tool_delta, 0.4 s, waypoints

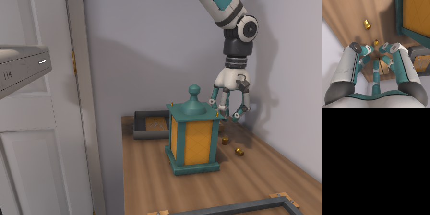R 214 239 597, -1 100 0, -53 0 85, 32, tips 0 -24 146, 23 -7 146, 14 19 147, -14 19 146, -23 -7 146. Base. Camera 342, 0 34 94, 100 -1 0

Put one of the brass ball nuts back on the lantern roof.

R501500587500500500501t500500500i500500500m500500500r500500500l500500500
